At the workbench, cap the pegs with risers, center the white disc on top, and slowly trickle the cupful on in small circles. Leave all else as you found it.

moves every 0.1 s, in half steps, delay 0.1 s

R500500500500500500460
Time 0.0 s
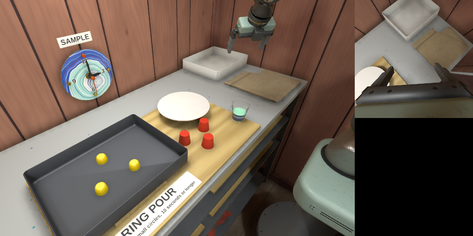C537 R562565439497587549599496512110e638498362

R497504495500498500460
R491508486500494500460
R481516471500486502482
R472524455500478502500
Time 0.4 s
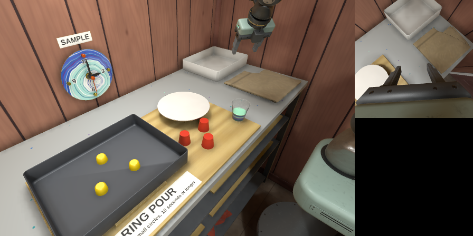C537 R560567436494587549598497517052e639498361

R464532438502472502500
R458538429503466503500
R455542424501464504500
R454542422501464504500
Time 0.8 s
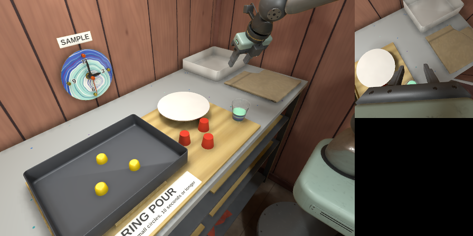C537 R551575421481586547591498540052e642498359

R454542422500462502500
R457540424500462502500
R454542422501464504500
R454542422501464504500
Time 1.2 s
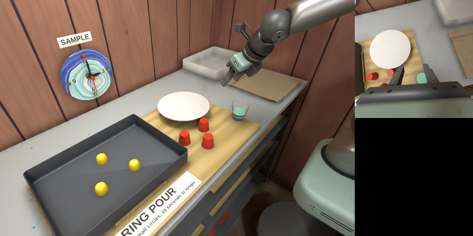C537 R542583406468585542579499562052e641498359

R454542422501464504500
R454542422501464504500
R456542420501464504500
R456542420501464504500
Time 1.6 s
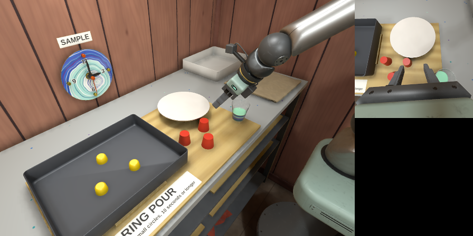C537 R531594386454584531556500583052e635498361

R459538425503464503500
R463534434502470502500
R472526449500476502500
R483516467498484502500
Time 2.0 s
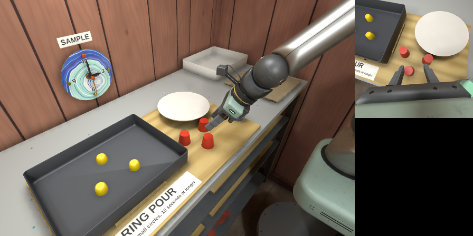C537 R523601373448582522537499593052e628499363

R492508483
R497504495500498500500
hold
R500500500
hold
